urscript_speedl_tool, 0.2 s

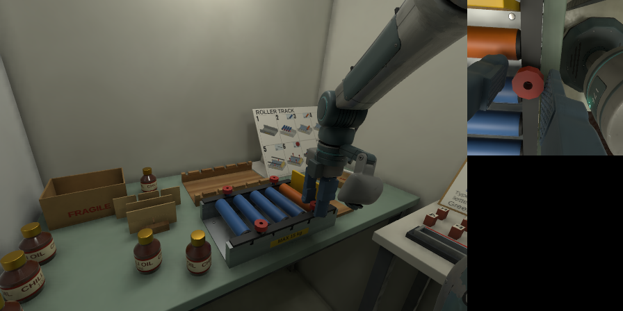R 222 301 439, -1 100 1, 24 1 -97, 39. Base. Camera 377, 1 34 94, 100 -3 0

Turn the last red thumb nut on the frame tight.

speedl(in_tool([0.037, -0.009, 0.002, -0.03, 0.02, -2.20]), a=5)
rq_move(146)
set_base([0.000, 0.000, 0.00])
